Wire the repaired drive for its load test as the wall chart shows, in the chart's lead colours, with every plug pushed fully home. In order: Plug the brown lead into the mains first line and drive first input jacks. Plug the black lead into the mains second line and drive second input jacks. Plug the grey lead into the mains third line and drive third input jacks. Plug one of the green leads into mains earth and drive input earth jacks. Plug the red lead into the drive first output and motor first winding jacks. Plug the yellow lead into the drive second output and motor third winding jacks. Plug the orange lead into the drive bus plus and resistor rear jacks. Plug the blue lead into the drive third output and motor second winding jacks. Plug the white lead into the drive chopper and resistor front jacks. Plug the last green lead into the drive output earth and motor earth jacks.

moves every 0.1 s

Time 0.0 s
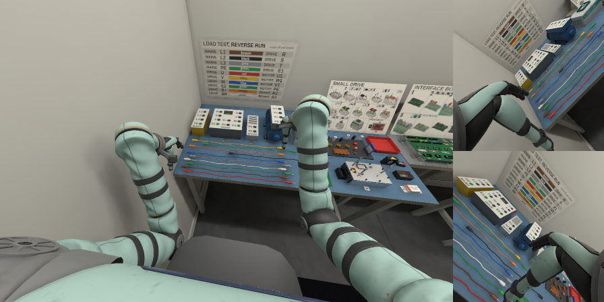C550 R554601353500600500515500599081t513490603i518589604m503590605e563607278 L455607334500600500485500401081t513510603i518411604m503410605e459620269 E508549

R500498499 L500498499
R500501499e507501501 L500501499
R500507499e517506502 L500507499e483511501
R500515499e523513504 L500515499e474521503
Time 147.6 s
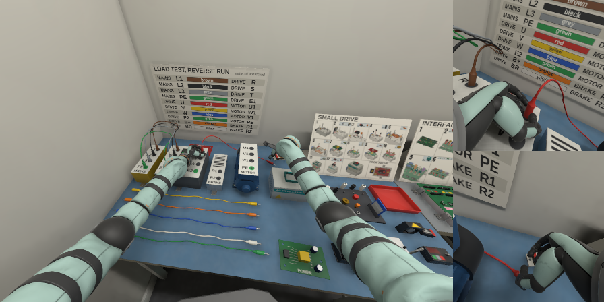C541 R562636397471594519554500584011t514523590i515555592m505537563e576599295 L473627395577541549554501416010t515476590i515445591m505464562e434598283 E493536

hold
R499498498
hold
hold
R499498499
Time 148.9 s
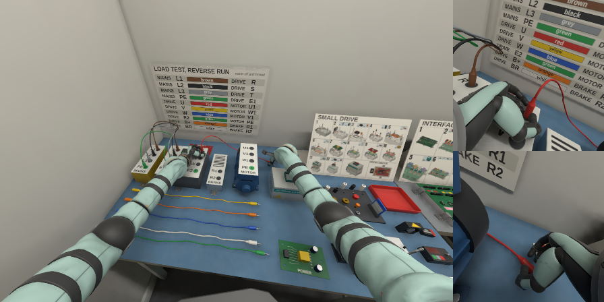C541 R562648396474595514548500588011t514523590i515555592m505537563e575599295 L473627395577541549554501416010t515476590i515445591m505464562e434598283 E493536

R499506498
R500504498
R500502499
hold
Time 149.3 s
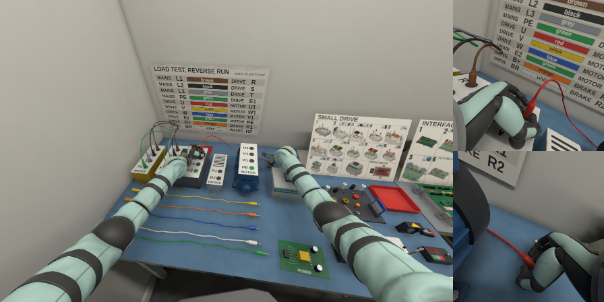C541 R562650396474595514548500588011t514523590i515555592m505537562e574599296 L473627395577541549554501416010t515476590i515445591m505464562e434598283 E493536

hold
hold
R499498498499500497500
R499498498498500496500t500503500i500497500
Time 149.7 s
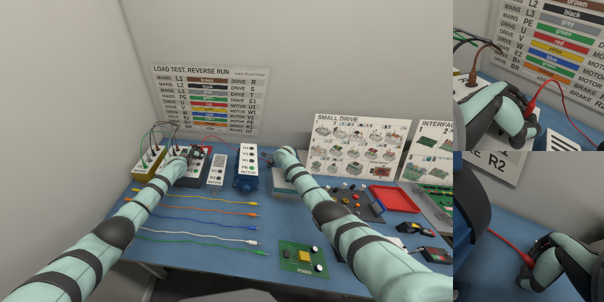C541 R562650396476596513548500588011t514523590i515555592m505537563e573599296 L473627395577541549554501416010t515476590i515445591m505464562e434598283 E493536

R499498499499500497500t500505500i500495500
hold
Ri500495500
Ri500495500
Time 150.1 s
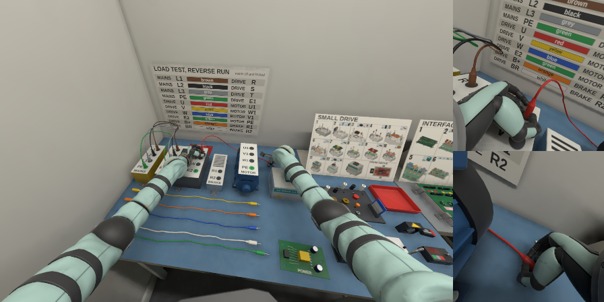C541 R562650396478597513548499588004t514527591i515551592m505537563e573598297 L473627395577541549554501416010t515476590i515445591m505464562e434598283 E493536

Rt500498499i500499499
Rt501501498i501497497m500500498
Rt501505497i501495496m500500497
R500498498t501507497
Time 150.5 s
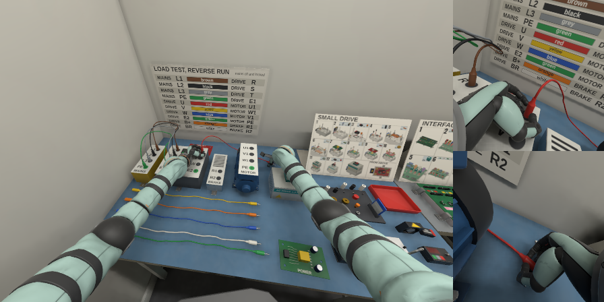C541 R562650396478597513548499588003t515527589i515549590m506537560e573598297 L473627395577541549554501416010t515476590i515445591m505464562e434598283 E493536

Rt501507498i501494498m500500497
Rm500500497
Ri501494498
Rt500507498i501493498m500500497
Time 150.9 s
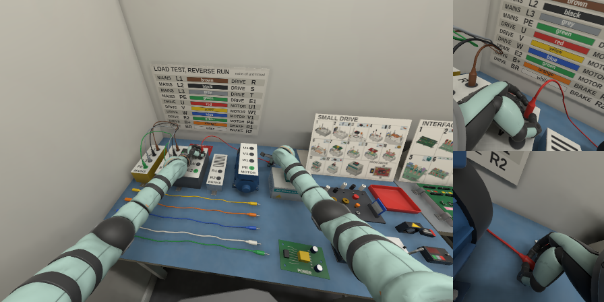C541 R562650396478597513548499588003t515528590i515548591m506537557e573598297 L473627395577541549554501416010t515476590i515445591m505464562e434598283 E493536

Ri501493497
hold
Rt501507497m500500498
hold
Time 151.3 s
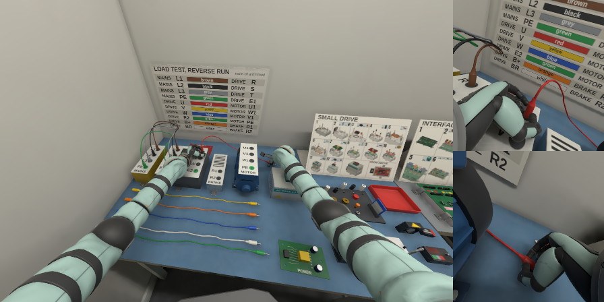C541 R562650396478597513548499588002t514528590i515548592m506537555e573598297 L473627395577541549554501416010t515476590i515445591m505464562e434598283 E493536

R500498498499498499500t501505498i501494497m500500498
R501498498499495498500i501495497m500501498
R503498498499491496500t501504498i501495498
R505497498498488495500
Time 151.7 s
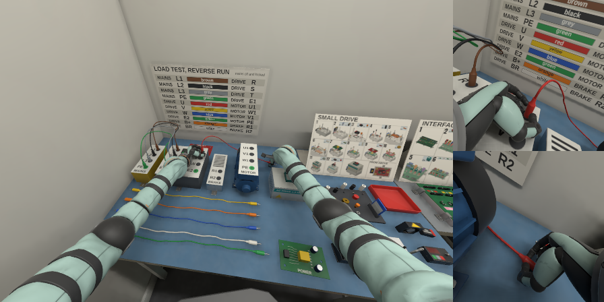C541 R563650396481598509539499592003t515527590i515548592m506538553e574598297 L473627395577541549554501416010t515476590i515445591m505464562e434598283 E493536

R506497497498487495500i501496498
R505497497498486495500t501504499
R504497498498486494500
R503497498499487493500
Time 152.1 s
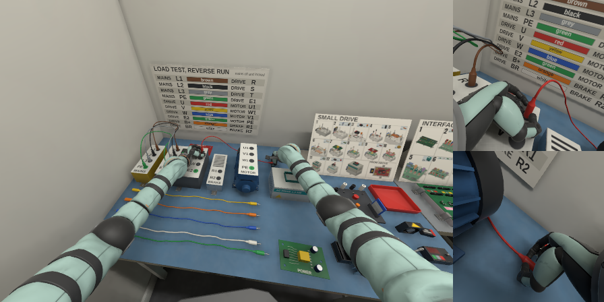C541 R566650396489599503519500598004t515527590i516548592m506538553e576595298 L473627395577541549554501416010t515476590i515445591m505464562e434598283 E493536

R502498497499488491500m500500501
R501498497499489490500
R501498497500490489500
R502498497500490489500
